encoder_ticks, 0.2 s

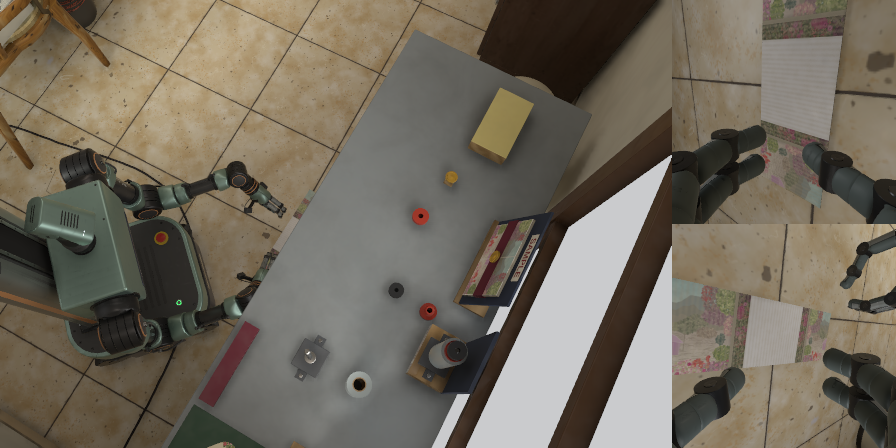R joints -5 -4 110 30 -80 -55, 472 -92 216, 38 54 -75, 43 61 66, 56, tips 0 -37 145, 12 36 147, -12 36 147. L joints 8 -3 86 26 -71 -54, 554 111 157, 38 -46 -80, -52 61 -60, 26, tips 0 22 145, 12 -21 147, -12 -21 147. Torso joints 115. Base. Camera 530 -566 2189, 10 26 -96, 94 -33 1
1987,1998,3297,2386,1136,1419,56,0,-37,145,12,36,147,-12,36,147,2144,2013,3026,2340,1239,1439,26,0,22,145,12,-21,147,-12,-21,147,115,0,0,2048

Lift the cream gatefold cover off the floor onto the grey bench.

2022,1993,3223,2383,1170,1400,56,0,-37,145,12,36,147,-12,36,147,2142,2004,2969,2332,1289,1415,26,0,23,145,12,-21,147,-12,-21,147,115,0,0,2048
